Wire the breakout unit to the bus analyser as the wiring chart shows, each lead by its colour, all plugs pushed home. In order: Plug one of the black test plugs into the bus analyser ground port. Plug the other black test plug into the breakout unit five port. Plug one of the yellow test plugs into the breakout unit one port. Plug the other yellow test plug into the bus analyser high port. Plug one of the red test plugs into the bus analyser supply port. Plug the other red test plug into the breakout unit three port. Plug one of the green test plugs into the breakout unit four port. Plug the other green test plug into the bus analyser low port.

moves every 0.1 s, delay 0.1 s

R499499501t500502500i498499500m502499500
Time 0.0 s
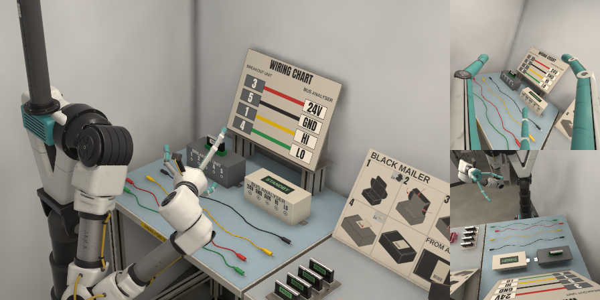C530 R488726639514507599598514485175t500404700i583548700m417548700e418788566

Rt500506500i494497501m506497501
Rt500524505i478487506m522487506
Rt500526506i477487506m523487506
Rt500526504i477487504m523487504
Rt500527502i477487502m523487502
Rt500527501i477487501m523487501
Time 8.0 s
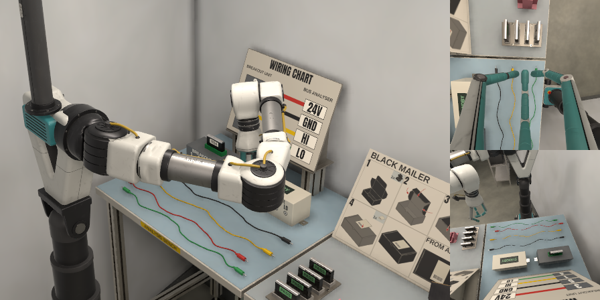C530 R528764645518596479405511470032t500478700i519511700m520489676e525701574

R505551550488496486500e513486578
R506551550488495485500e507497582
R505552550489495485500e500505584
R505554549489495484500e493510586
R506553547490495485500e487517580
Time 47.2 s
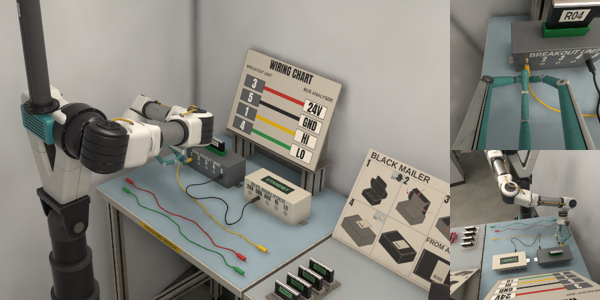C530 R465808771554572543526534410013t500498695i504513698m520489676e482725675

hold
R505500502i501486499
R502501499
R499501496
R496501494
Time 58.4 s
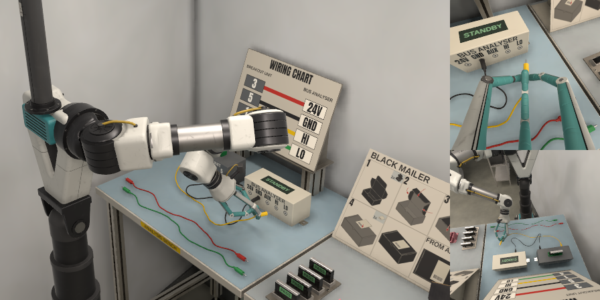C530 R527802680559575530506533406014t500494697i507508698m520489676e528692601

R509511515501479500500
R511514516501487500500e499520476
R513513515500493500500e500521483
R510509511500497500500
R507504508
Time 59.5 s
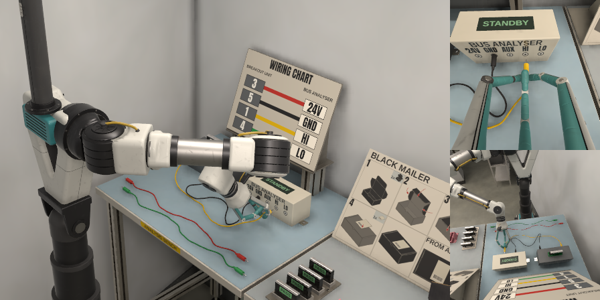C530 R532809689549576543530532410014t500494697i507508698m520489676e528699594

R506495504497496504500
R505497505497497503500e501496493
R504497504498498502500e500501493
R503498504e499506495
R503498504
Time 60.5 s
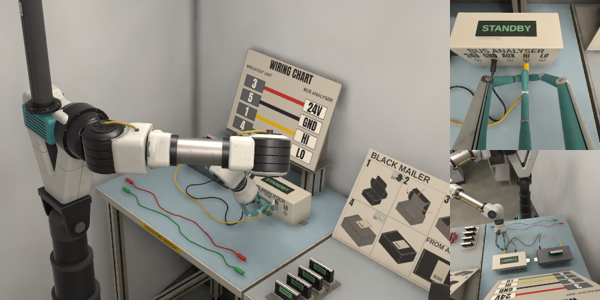C530 R536808692544579542532530410013t500495697i507509698m520489676e528698593

R502498503
R505498506
R507497508
R508497508
R508498508
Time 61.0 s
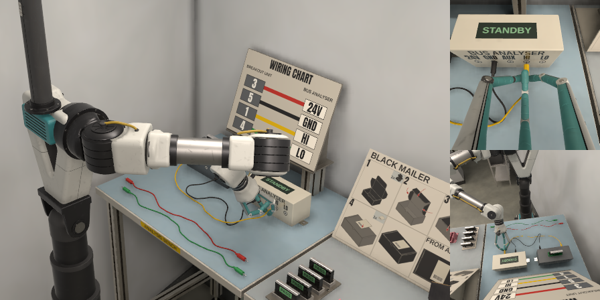C530 R537808693543580542532530410013t500496696i505510698m520489676e528697594

R509497508i497489497
R510497509t500503499i498488498
R511498509t500502500
R510498508t500501500i500488499
Rt500502500i498487498
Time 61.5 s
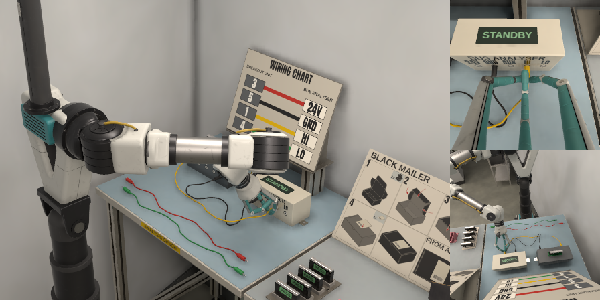C530 R538808695543580542532530410013t500498695i503513697m520489676e528697595

R505498503
R502499499
R498499496
R495500494
hold
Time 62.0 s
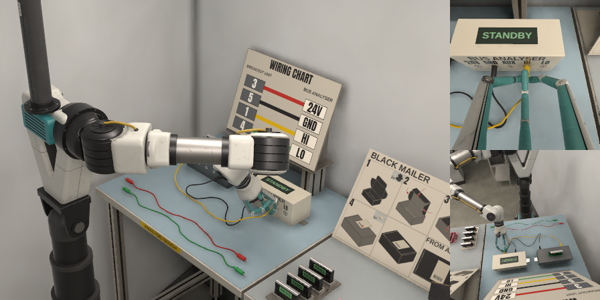C530 R538808694543580542532530410013t500496696i504511698m520489676e528698594

R496499497t500505498i496490497
hold
Rt500505498i494492497
Rt500504499i494493497
Rt500495500i504502499
Rt500497499i503502499
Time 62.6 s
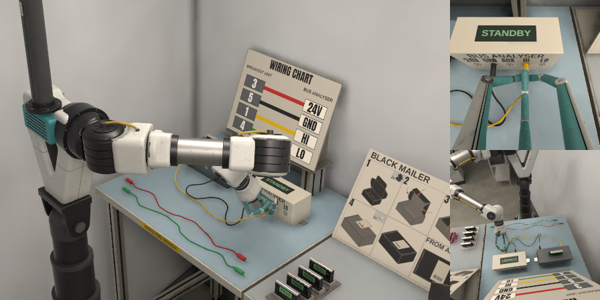C530 R538808693544579542532530410013t500494697i505508698m520489676e528698593

Rt500497499
Rt500497501i506502501
Rt500496502i505500501
Rt500496502i504499502
Ri501498501
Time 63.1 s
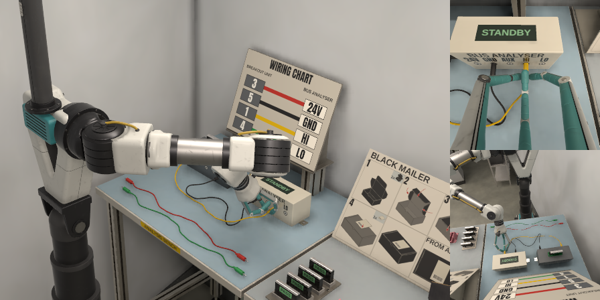C530 R538808693544579542532530410022t500487698i513510699m520489676e528698593

Rt500498501i500498501
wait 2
R497493498
R494486497500501500500e500492494
R490477493500505499500e500490493
R484474490501510499500e500490497
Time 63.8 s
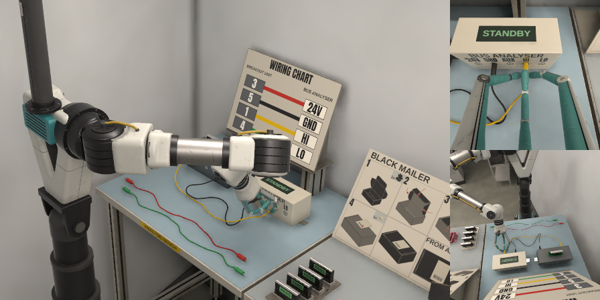C530 R537805692544579542531530410023t500485699i513508700m520489676e528696592

R479477487501518499500
R475484485501524499500
R473491485500530498500
R472496485500532498500
R472499485500534498500
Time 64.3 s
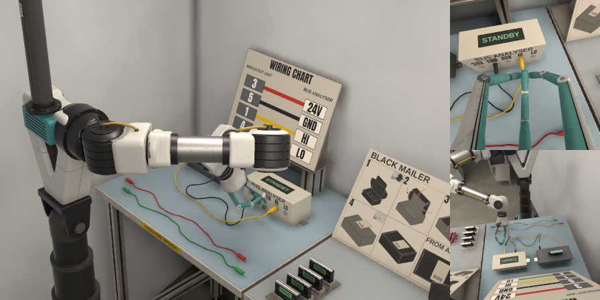C530 R529798685556578527502532405023t500485699i513508700m520489676e528698601

R472500484500534498500e496519544
R473501484500534497500e493521545
R473502484499534497500e492521542
R473504484499534497500e490515543
R474505485499534498500e489506542
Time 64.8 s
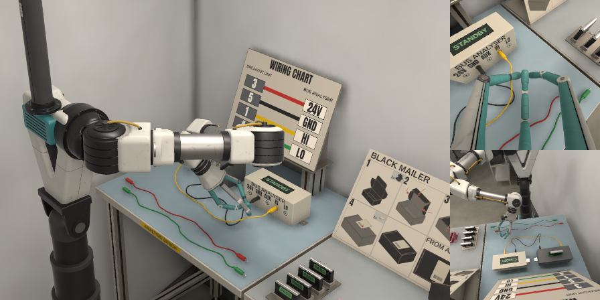C530 R518799676564576496456533416023t500485699i513508700m520489676e525706620

R475507485499534498500e488499541
R476508485499534498500e489497535
R478509483499533498500e489497530
R480511483499531498500e491498523
R487514482499527499500e495497513
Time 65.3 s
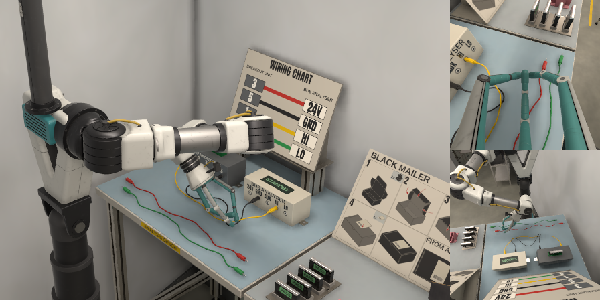C530 R507802667556574464422534447023t500485699i513508700m520489676e520706636

R494517482499521499500
R500517483499513500500
R503515486500507500500
R503509492
hold
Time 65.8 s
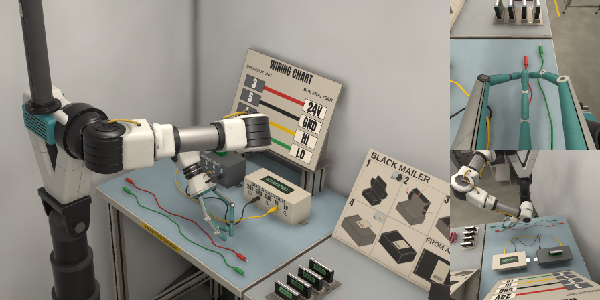C530 R505809659547574451412534468023t500485699i513508700m520489676e519708636

hold
hold
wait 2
R502501497
R505504493
R511509487
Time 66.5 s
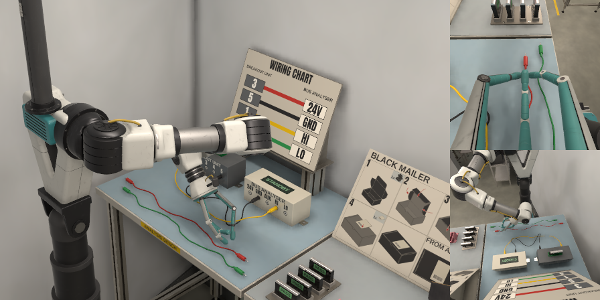C530 R507811657547574451412534468023t500485699i513508700m520489676e520709635

R514512483500501500500
R514513484
R511512488
R506509493
R502507496
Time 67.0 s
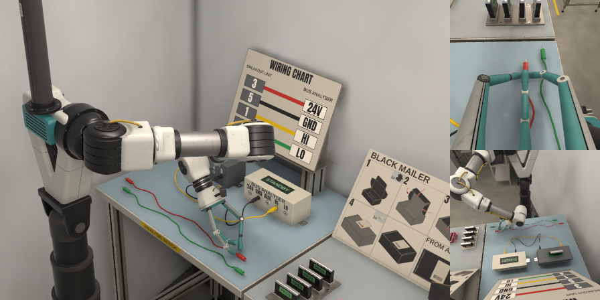C530 R512816652546574450411534469023t500485699i513508700m520489676e522710630

hold
hold
hold
hold
Rt500510497i492495497
hold
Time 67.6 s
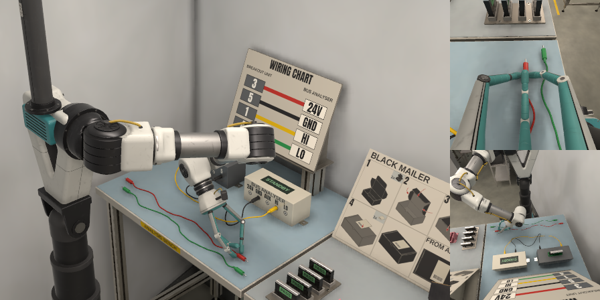C530 R513817651546574451411534468020t500487699i511507699m520489676e522711629

Rt500510497i492495497
Rt500510496i492495496
hold
Ri492493497
Rt500507498i492492497
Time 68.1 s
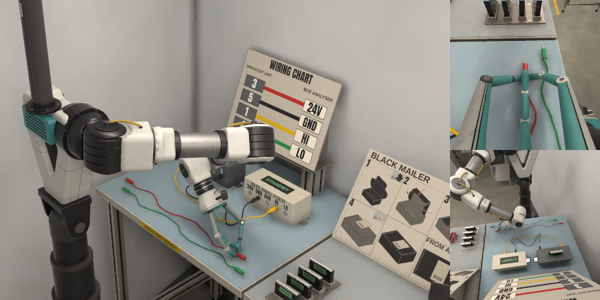C530 R513817651546574451411534468014t500494696i509507698m520489676e522711629

hold
hold
hold
R499491500
R499483500
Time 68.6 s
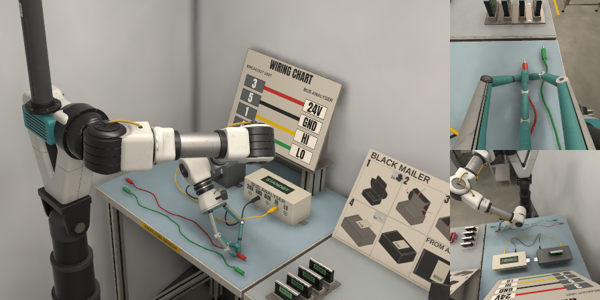C530 R513817651546574450411534468014t500494697i508507698m520489676e522711629

R499476500
R499476500
R498482501
hold
hold
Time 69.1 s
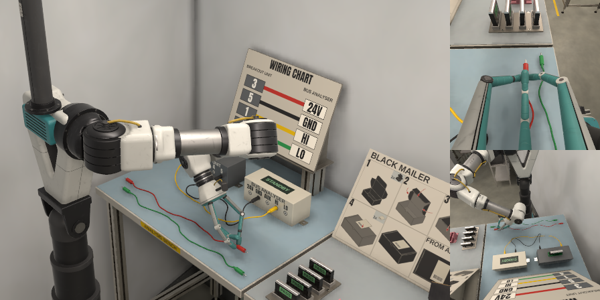C530 R513809651546574451411534468014t500494697i508508698m520489676e523706627

hold
R499499500
hold
R498498503500497500500
R497496508500493500500
R495492516500485500500e497489512
R494489523500479500500
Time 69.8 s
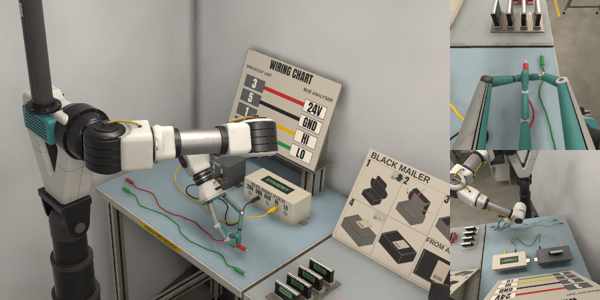C530 R512808654549574454414534462014t500494697i508508698m520489676e522705629

R493487530500473500500
R493486533500469501500
R493485535500467501500
R493485535501466501500
R493487535501466500500
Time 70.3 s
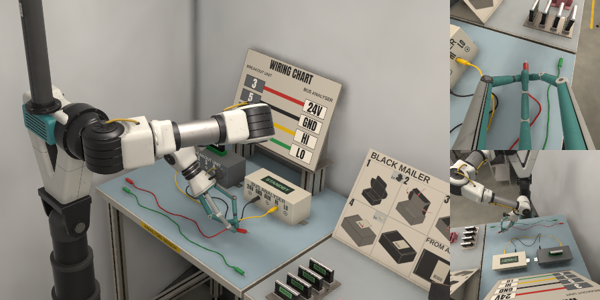C530 R511803668563574477436533431013t500495697i507507698m520489676e520697637

R494490535500466500500e496478507
R495495535500466500500e497480504
R495499536500466501500e498480501
R495503536500466501500
R496504535500467501500
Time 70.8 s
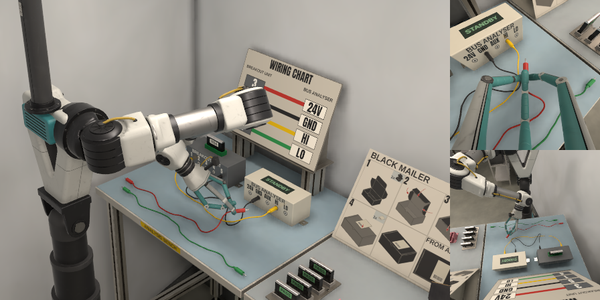C530 R509801686565575511478533408013t500495697i507507698m520489676e518688640

R497505535500467501500
R499506534500469501500
R503509533500473501500e508501482
R506512530500479501500e508510483
R510514525501486501500e507513486
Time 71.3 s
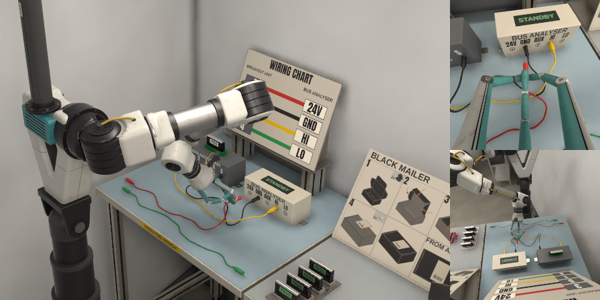C530 R508804703553576538521532408013t500495697i507507698m520489676e520687635

R512513519e506516489
R510509513501497500500e505514490
R507504508e505513490
R503501504e504510492
hold
